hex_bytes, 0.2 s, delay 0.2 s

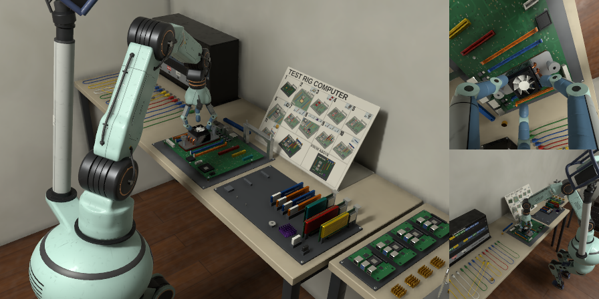R -91 801 1487, 1 100 0, -92 0 40, 61, tips 0 -39 146, 33 19 146, -34 19 146. Base. Camera 891, 0 52 85, 100 0 0

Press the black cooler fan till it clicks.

800800800800800800A0A8008267FF7E47F27FF81F7F37FE800800800
